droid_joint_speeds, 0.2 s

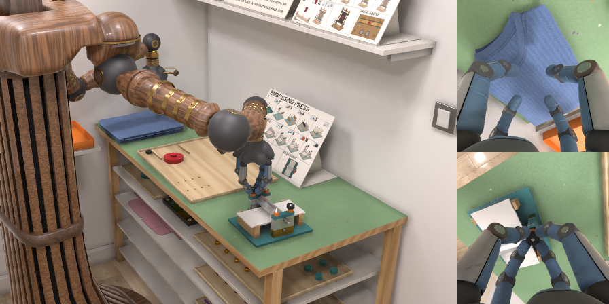R joints 85 84 -107 128 74 -80 31, 474 -423 122, 0 0 -100, 97 24 0, 20, tips 0 -20 179, 20 -1 178, 1 20 178, -19 0 179. L joints 62 48 -58 93 44 -116 98, 665 507 137, 0 0 -100, 0 -100 0, 70, tips 0 45 179, 45 0 179, 0 -45 179, -45 0 179. Torso joints 370. Base. Camera -706 -1751 1030, 57 71 -40, 78 -62 1

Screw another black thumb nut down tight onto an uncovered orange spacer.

[0.06, -0.22, 0.11, -0.01, -0.08, -0.23, 1.82, 0.97, 0.000, 0.000, 0.000, 0.000, 0.000, 0.000, 0.000, 0.000, 0.000, 0.000, 0.000, 0.000, 0.00, 0.00, 0.00, -0.01, 0.00, 0.01, 0.00, 0.64, 0.000, 0.000, 0.000, 0.000, 0.000, 0.000, 0.000, 0.000, 0.000, 0.000, 0.000, 0.000, 0.004, 0.000, 0.000, 0.00]
